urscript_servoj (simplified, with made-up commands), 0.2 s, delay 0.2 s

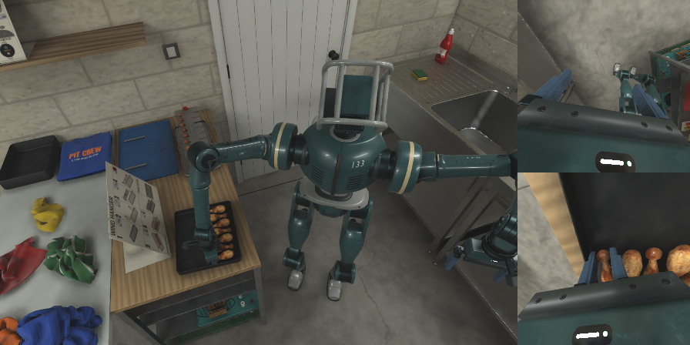R joints -61 142 -3 99 -47 21 63, 391 -419 842, 0 0 -100, -81 -59 0, 23. L joints -1 111 16 110 115 -95 24, 352 411 1171, 0 0 -100, 0 -100 0, 110. Torso joints 450. Base. Camera 868 6 1998, -63 -25 -73, -31 95 -6
right: servoj([-1.0593, 2.4735, -0.0556, 1.7265, -0.8215, 0.3583, 1.0995])
right: rq_move(202)
left: servoj([-0.0256, 1.9430, 0.2775, 1.9130, 2.0062, -1.6659, 0.4212])
left: rq_move(0)
set_torso([0.450])
set_base([0.000, 0.000, 0.0000])

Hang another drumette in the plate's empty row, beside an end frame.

right: servoj([-0.9587, 2.4411, -0.0616, 1.7852, -0.9160, 0.4178, 1.1738])
right: rq_move(205)
left: servoj([-0.0245, 1.9423, 0.2770, 1.9130, 2.0059, -1.6666, 0.4210])
